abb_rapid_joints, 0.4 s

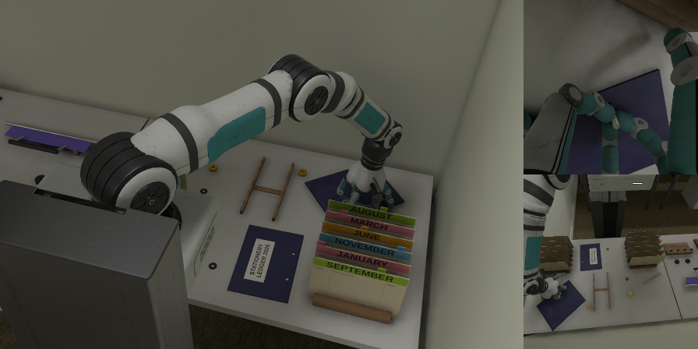R joints 34 81 54 2 54 -92, 583 -342 27, -12 12 -99, 55 83 3, 0, tips 0 -7 131, 89 -29 145, 5 9 134, -5 6 133, -89 -51 139. Torso joints 836. Base. Camera -487 -351 1135, 70 18 -69, 27 -96 2
MoveAbsJ [33.9,81.4,54.3,2.1,53.8,-91.8], vmax, fine, tool0;
g_MoveTo 0.4;
Set_thumb [0.0,-6.6,131.5];
Set_index [88.8,-28.9,145.0];
Set_middle [4.9,8.7,134.0];
Set_ring [-5.4,5.7,132.9];
Set_little [-88.9,-51.5,139.2];
Set_torso [836.2];
Set_base [0.0,0.0,0.0];

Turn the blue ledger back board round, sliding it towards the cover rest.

MoveAbsJ [33.1,84.8,47.4,-0.1,58.9,-107.8], vmax, fine, tool0;
g_MoveTo 6.7;
Set_thumb [0.0,9.3,114.5];
Set_index [89.4,-29.1,144.6];
Set_middle [-7.2,-10.6,112.7];
Set_ring [7.4,-9.2,115.6];
Set_little [-89.1,-29.4,145.1];
Set_base [0.0,0.1,0.0];
